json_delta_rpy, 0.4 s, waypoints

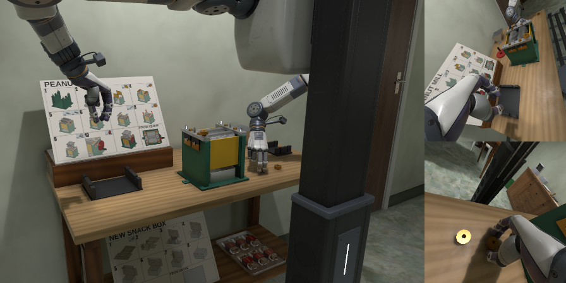R 374 -203 797, 1 0 -100, -81 58 -1, 38, tips 15 20 124, 24 73 125, 6 73 126, -10 40 66, -21 39 60. L 407 389 1049, 0 0 -100, -57 82 0, 17, tips 15 -31 124, 24 -63 126, 7 -63 125, -10 -40 66, -21 -39 60. Base. Camera -586 644 1261, 81 -52 -28, -54 -84 1

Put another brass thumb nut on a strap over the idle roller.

{"right": {"position": {"x": -0.4, "y": -0.2, "z": 0.2}, "rotation": {"roll": 0.0, "pitch": -0.1, "yaw": 0.0}, "grip": 0.29, "thumb": {"thumb_x": 0.0, "thumb_y": 5.0, "thumb_z": 0.0}, "index": {"index_x": 0.0, "index_y": -4.0, "index_z": 0.0}, "middle": {"middle_x": 0.6, "middle_y": -6.0, "middle_z": 0.0}, "ring": {"ring_x": -0.1, "ring_y": 0.0, "ring_z": -0.3}, "little": {"little_x": 0.2, "little_y": 0.0, "little_z": 0.1}}, "left": {"position": {"x": -0.1, "y": -0.1, "z": 0.1}, "grip": 0.17, "thumb": {"thumb_x": 0.1, "thumb_y": -0.6, "thumb_z": 0.0}, "middle": {"middle_x": 0.0, "middle_y": 0.1, "middle_z": 0.0}, "ring": {"ring_x": 0.0, "ring_y": -0.1, "ring_z": 0.0}, "little": {"little_x": 0.2, "little_y": 0.1, "little_z": 0.0}}}
